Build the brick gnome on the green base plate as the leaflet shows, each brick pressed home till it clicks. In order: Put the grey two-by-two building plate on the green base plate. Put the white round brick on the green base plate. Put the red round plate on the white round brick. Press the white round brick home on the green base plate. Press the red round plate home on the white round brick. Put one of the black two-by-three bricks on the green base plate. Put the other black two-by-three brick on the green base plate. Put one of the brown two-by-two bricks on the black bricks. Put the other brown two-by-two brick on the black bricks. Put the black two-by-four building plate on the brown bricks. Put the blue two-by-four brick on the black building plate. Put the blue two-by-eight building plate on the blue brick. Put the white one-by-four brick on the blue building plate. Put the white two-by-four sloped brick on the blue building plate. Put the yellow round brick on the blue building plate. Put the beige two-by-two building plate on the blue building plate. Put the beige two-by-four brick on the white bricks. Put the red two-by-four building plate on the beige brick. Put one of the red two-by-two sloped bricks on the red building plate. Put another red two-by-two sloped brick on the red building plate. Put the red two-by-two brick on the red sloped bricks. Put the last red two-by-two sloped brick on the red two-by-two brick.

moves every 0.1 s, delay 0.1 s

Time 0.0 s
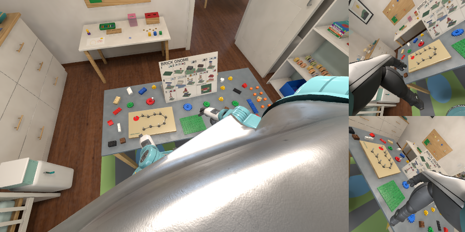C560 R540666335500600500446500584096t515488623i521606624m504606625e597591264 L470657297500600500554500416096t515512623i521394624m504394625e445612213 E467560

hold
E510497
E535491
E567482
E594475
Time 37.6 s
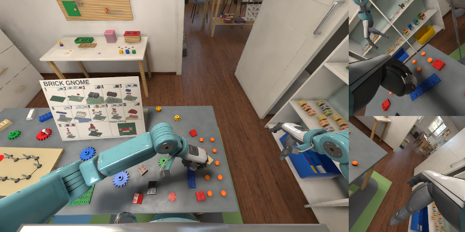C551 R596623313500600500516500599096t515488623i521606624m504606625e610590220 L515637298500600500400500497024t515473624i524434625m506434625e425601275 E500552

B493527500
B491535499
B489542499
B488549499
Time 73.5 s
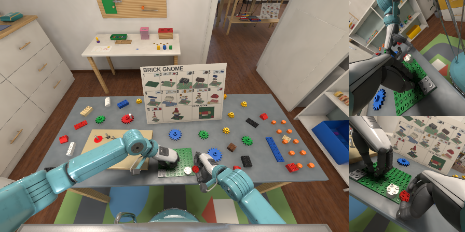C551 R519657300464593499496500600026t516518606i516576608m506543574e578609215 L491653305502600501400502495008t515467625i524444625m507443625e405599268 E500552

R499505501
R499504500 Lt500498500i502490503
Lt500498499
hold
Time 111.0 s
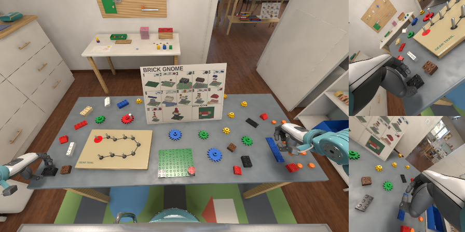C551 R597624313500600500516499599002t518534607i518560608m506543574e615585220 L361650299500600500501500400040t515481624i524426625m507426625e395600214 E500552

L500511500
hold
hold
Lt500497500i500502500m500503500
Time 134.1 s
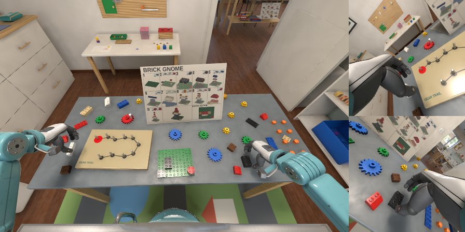C551 R579646308500600500499500600056t515512624i524583626m506582625e606593215 L397624316501600501513500401038t515479624i524427626m507427626e400605226 E500552

R500509499
R499518499
R499522499
R500519500500500499500
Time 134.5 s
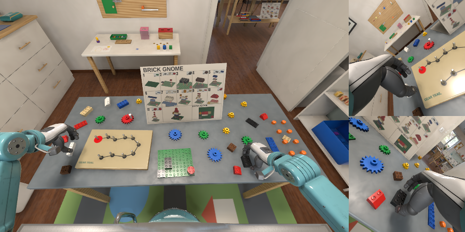C551 R578650307500600500500500600056t515512624i524583626m506582625e604594215 L397624316501600501513501401038t515479624i524427626m507427626e400605226 E500552

R500511500
hold
hold
R500500500t500503500i500498500m500497500
Rt500508500i500492500m500491500
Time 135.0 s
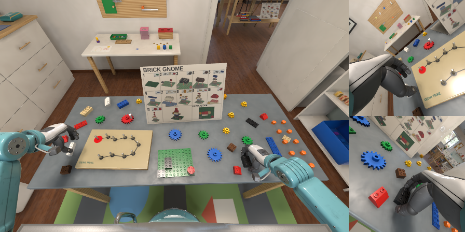C551 R578654307500600500499500600056t515512624i524583626m506582625e602596215 L397624316501600501513501401038t515479624i524427626m507427626e400605226 E500552

Rt500512500i500488500m500488500
Rt500511500i500488500m500488500
Rt500502499i500500499m500499499
Rt501511498i500498499m500497498
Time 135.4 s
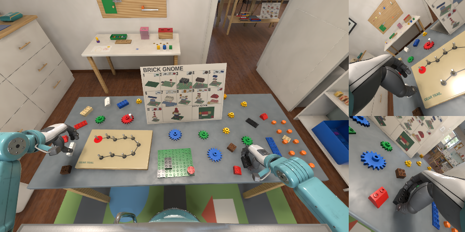C551 R578654307500600500499500600043t515516625i524574626m507574627e602596215 L397624316501600501513501401038t515479624i524427626m507427626e400605226 E500552

Rt501519496i499495498m499494497
Rt501519497i499492499m499492498
Rt501519496i499490498m500490497
hold
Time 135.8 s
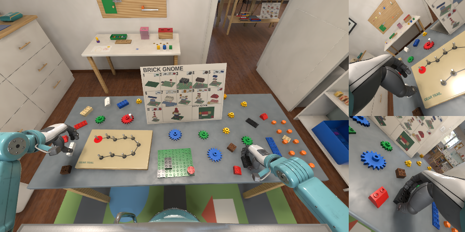C551 R578654307500600500499500600043t515518624i524576625m506575625e602596215 L397624316501600501513501401038t515479624i524427626m507427626e400605226 E500552

hold
R500489500
R499477500
R495464502
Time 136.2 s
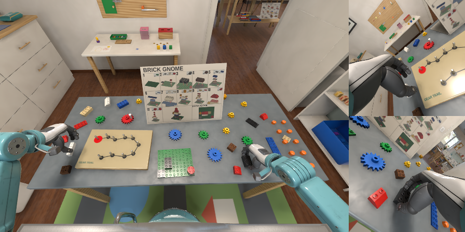C551 R578651307500600500499500600042t515518624i524575625m507575625e603596215 L397624316501600501513501401038t515479624i524427626m507427626e400605226 E500552

R488456506
R472462514
R457474521499499500500
R447487526
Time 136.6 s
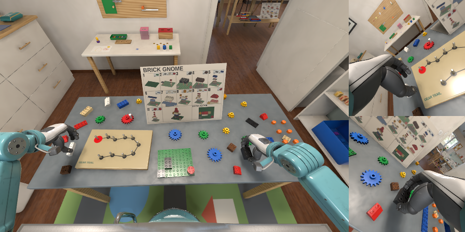C551 R570636311500600500499500600042t515518624i524575625m507575625e604596220 L397624316500600501513501401038t515479624i524427626m507427626e400605226 E500552

R444495526500499500500
R442499521
R440500515500498501500
R439500504
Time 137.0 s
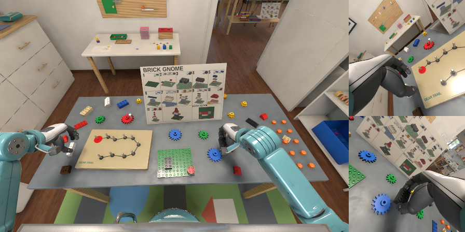C551 R546634321500600500498500600042t515518624i524575625m507575625e589606238 L397624316500600501513500401038t515479624i524427626m507427626e400605226 E500552

R440500493
R441500482501499500500
R443501475501498500500e471506502
R445504472e477504503
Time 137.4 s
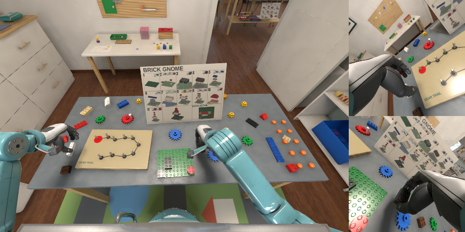C551 R521634318500600500496500600042t515518624i524575625m507575625e571612244 L397624316500600501513500401038t515479624i524427626m507427626e400605226 E500552

R449510473e475504498
R460523478499499501500
R473535484
R487535492
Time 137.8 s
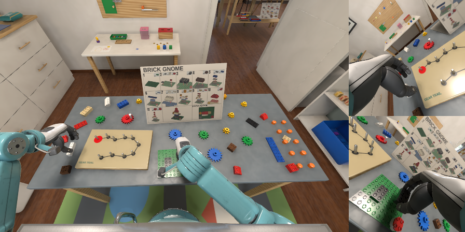C551 R502640308500600500495500600042t515518624i524575625m507575625e561613243 L397624316501600501513501401038t515479624i524427626m507427626e400605226 E500552

R496527498
R500515500
hold
hold
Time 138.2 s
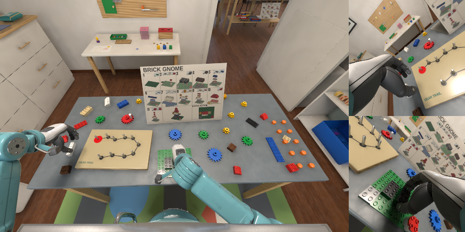C551 R499650307500600500494500600042t515518624i524575625m507575625e560614240 L397624316501600501513501401038t515479624i524427626m507427626e400605226 E500552

hold
R496502500501500499500
R493505501
R494505501
R498504500
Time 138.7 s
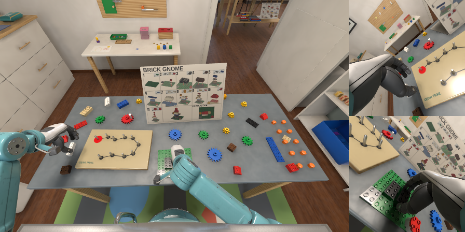C551 R498651307500600500494500600042t515518624i524575625m507575625e559614240 L397624316501600501513501401038t515479624i524427626m507427626e400605226 E500552

R500503500
R500504500
R501503501
R502502502
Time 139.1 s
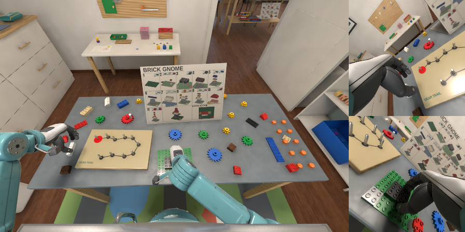C551 R497652307500600501494499600042t515518624i524575625m507575625e558614240 L397624316501600501513501401038t515479624i524427626m507427626e400605226 E500552

Rt503519496i499492499
R501502500
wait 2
R500503500t503523495i499489498m499489497
R501505499t504533491i498484497m499484495
R501508499t504534490m499483495
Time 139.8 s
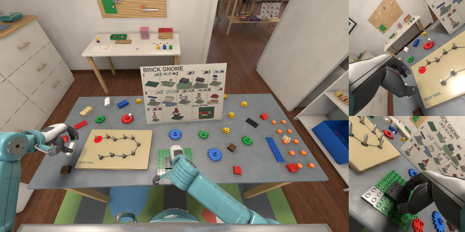C551 R498652307500600501494499600042t516518624i524575625m507575625e559614240 L397624316501600501513501401038t515479624i524427626m507427626e400605226 E500552

R502511498t504535490i498484497
R502513498
R503514498
R503514497t503534490i499483496
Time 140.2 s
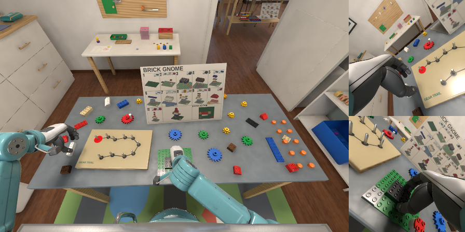C551 R497653307500600502494498600041t515518624i523575625m506574625e559614240 L397624316501600501513501401038t515479624i524427626m507427626e400605227 E500552

R503516497
R503517497
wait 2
R502509498500500499500t501518497i499491499m500491498 Lt500501500i500499500m500499500
R501502499501500500500t500501500i500500501m500499500
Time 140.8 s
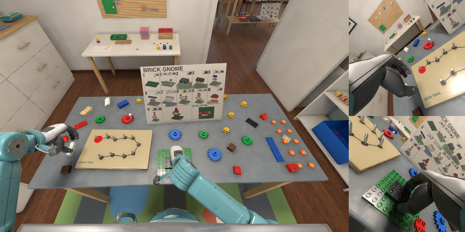C551 R497653308499600501494499600041t515518624i524574625m506574625e559614240 L397624316501600501513501401038t515479624i524427626m507427626e400605227 E500552

R501501500t500499500i500501500m500501500
R501501500t500499500i500501500m500501500
Rt500499500i500502500m500502500
R500498500t500498500i500502500m500502500 L499501499
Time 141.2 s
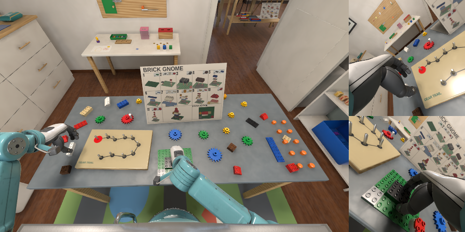C551 R498653307499600502494498600046t515516624i524577626m507576625e559614239 L397623316501600501513501401039t515480624i524426626m507426626e400605226 E500552

R500490500t500495500i500505500m500505500 L494507495
R503479500t500496500i500503500m500504500 L488515490
R516472501t500498500i500502500 L479525484500499501500
R531471503500501500500 L473533479
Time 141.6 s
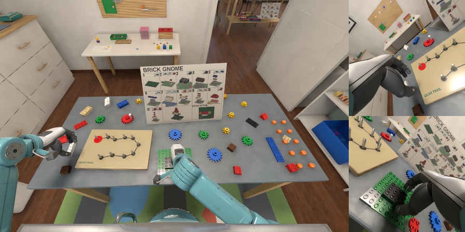C551 R499647307499600502494498600054t515512624i524581626m507581625e559614239 L393628313501600501513501401040t515480624i524426626m507426626e400605223 E500552

R546476504499502500500e532496500 L471536476499499500500
R554483504499503500500t500501500e540493498 L471534476499499500500
R558487504500504499500e544491494 L477527481500499500500
R559489504500504499500 L484519487
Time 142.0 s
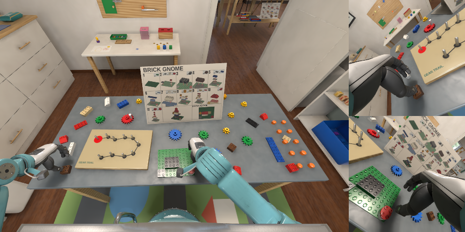C551 R519638308499600502498498600054t515512624i524581626m507581625e572613238 L381642304500600500515500401040t515480624i524426626m507426626e401603212 E500552

R560490505499504499500 L492510494
R559489505499505500500
R559489505500505500500 L500500500
R559489504500505499500
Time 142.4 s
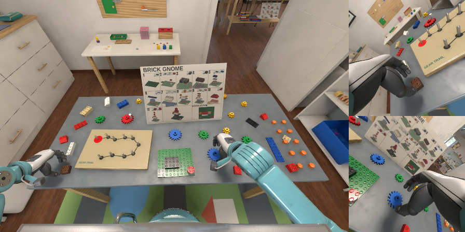C551 R544633310499600501504499600054t515512624i524581626m507581625e590606234 L378646301500600500515500401040t515480624i524426626m507426626e401602209 E500552

R559489504500505499500
R559489505500505500500e539468488
R560490505499504500500e537465487
R559490505499504499500e531466486 L500500500
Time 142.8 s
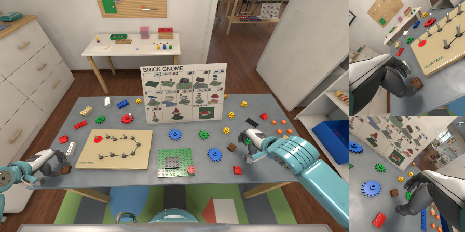C551 R569628311499600501511499599054t515513624i524581626m507581625e606595228 L378646301500600500515500401040t515480624i524426626m507426626e401602209 E500552

R555490504500504499500
R549490504
R539493503500502500500
R527495502
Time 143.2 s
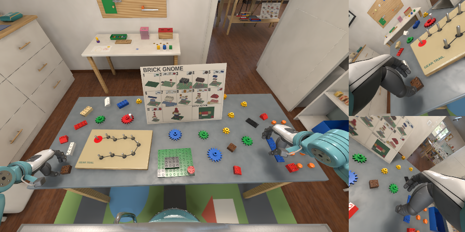C551 R592624313500600501515499599054t515513624i524581626m507581625e617581222 L378646301500600500515500401040t515480624i524426626m507426626e401602209 E500552

R514498501
hold
hold
R500500500
L500502500
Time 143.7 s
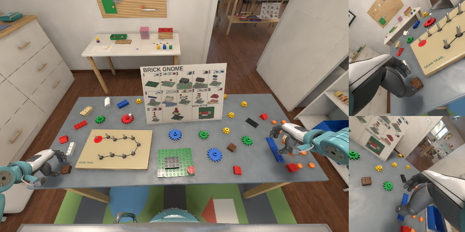C551 R597624313500600500516500599054t515513624i524581626m507581625e619578221 L378646301500600500515500401040t515480624i524426626m507426626e401602209 E500552

L500510500
L501518500
L501520500
L500518499
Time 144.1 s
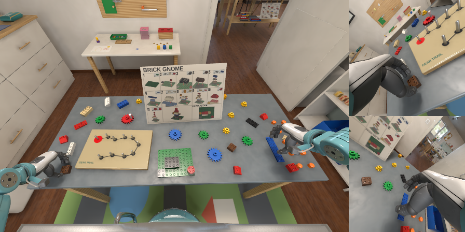C551 R597624313500600500516500599054t515513624i524581626m507581625e619578221 L378651301500600500515500401040t515480624i524426626m507426626e402603209 E500552

L500511499
L500504500
hold
Lt500497500i500503500m500504500
Lt500491500i500509500m500509500
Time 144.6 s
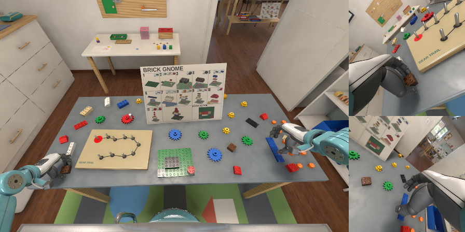C551 R597624313500600500516500599054t515513624i524581626m507581625e619578221 L378655301500600500515500401040t515480624i524426626m507426626e403603210 E500552

Lt500488500i500513500m500513500
Lt500488500i500513500m500512500
Lt500496499i500501499m500502499
Lt501487496i499503498m499503497
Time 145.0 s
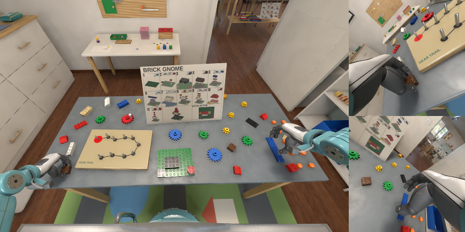C551 R597624313500600500516500599054t515513624i524581626m507581625e619578221 L378654301500600500515500401027t515476626i524434627m507434627e403603210 E500552

Lt502480493i498506497m499506495
Lt502480494i499508497m499508496
Lt502481494i499511497m500511496
Lt501481495
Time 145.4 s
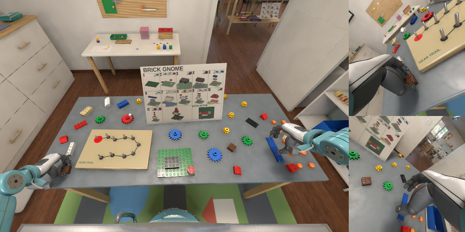C551 R597624313500600500516500599054t515513624i524581626m507581625e619578221 L378655301500600500515500401026t516474624i524432626m506432625e403603210 E500552

hold
hold
L500489500
L500476500
